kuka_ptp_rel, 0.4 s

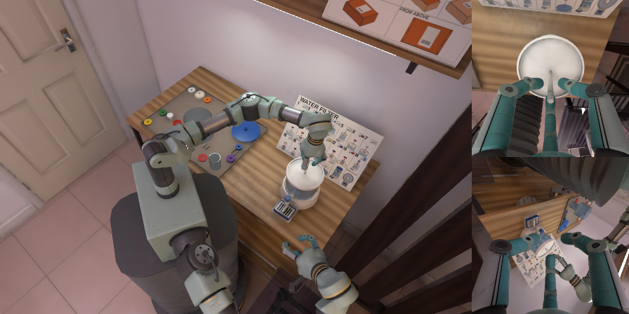R joints 60 79 -42 120 -74 91 103, 354 -250 299, -1 77 -64, -1 64 77, 40, tips 0 -28 147, 24 14 147, -24 14 147. L joints 96 13 -82 71 -132 126 -12, 575 55 245, 0 0 -100, 90 -43 0, 28, tips 0 23 146, 18 -11 146, -18 -11 146. Torso joints 342. Base. Camera 68 -513 1268, 19 56 -81, 94 -35 -2

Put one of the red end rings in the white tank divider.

L: PTP_REL {A1 0.79, A2 -0.15, A3 -0.11, A4 -0.33, A5 0.33, A6 0.54, A7 -0.40}
L: GRIP(38.9)
